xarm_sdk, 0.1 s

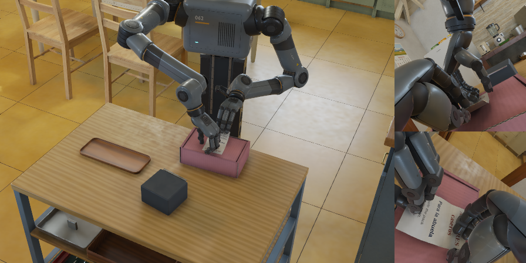R 582 77 93, -6 -14 -99, 37 92 -15, 23, tips 17 26 124, 25 64 124, 6 66 124, -14 68 121. L 499 108 109, 63 -13 -76, -77 0 -64, 0, tips 16 -38 123, 24 -53 124, 6 -55 124, -13 -51 120. Base. Camera 2045 382 1278, -78 -18 -60, -24 97 2
right.set_servo_cartesian([581.7, 76.5, 92.9, -171.1, -0.2, 158.2])
right.set_gripper_position(201)
right.move_thumb(17.1, 25.7, 123.5)
right.move_index(25.1, 64.1, 124.0)
right.move_middle(5.6, 65.6, 123.7)
right.move_ring(-14.5, 68.0, 121.2)
left.set_servo_cartesian([499.3, 107.9, 109.2, -140.0, -5.8, -94.7])
left.set_gripper_position(0)
left.move_thumb(16.2, -37.7, 123.4)
left.move_index(24.0, -52.9, 124.0)
left.move_middle(5.6, -54.7, 123.7)
left.move_ring(-12.9, -51.0, 119.7)
base.move(0.0, 0.0, 0.0)

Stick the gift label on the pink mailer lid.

right.set_servo_cartesian([581.1, 75.8, 84.8, -170.5, -0.7, 158.2])
right.set_gripper_position(271)
right.move_thumb(17.0, 26.6, 123.5)
right.move_index(26.1, 74.0, 125.9)
right.move_middle(5.6, 72.4, 125.7)
right.move_ring(-14.8, 68.2, 121.2)
left.set_servo_cartesian([499.5, 109.3, 108.1, -140.1, -5.9, -94.7])
left.set_gripper_position(82)
left.move_thumb(16.2, -31.7, 123.4)
left.move_index(25.0, -59.8, 123.9)
left.move_middle(5.6, -60.8, 123.7)
left.move_ring(-13.9, -59.0, 119.7)
